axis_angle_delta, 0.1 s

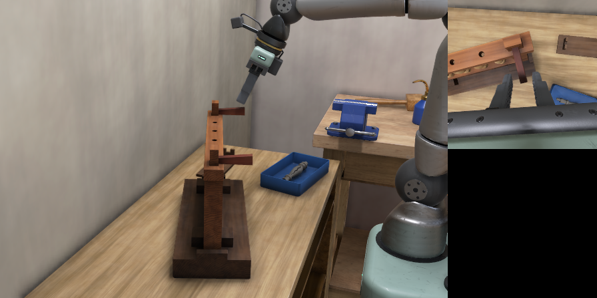R 456 42 267, 39 11 -92, 17 -98 -5, 30. Base. Camera 134 1178 568, 29 -89 -34, -95 -31 2

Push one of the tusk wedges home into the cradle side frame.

position: 0.5 0.2 0.5; rotation: 0.18 0.25 -0.95 15.2; gripper: 7.0
